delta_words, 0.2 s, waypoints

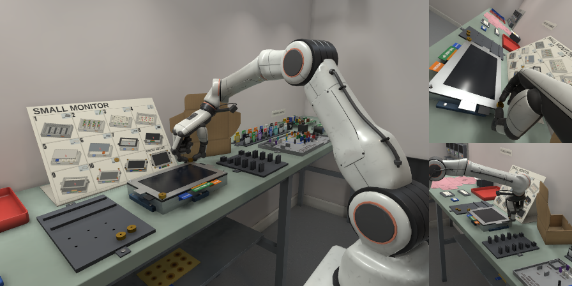R -95 298 885, -5 100 -1, -87 -5 -49, 6, tips 24 47 155, 25 86 157, 9 62 105, -14 57 94, -30 55 85. Base. Camera 339, 0 25 97, 100 2 0

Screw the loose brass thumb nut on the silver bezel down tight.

R down 1 tipnear 1 ccw 1 open 1t500497500i501496500m500500500r500500500l500500500 B500500500
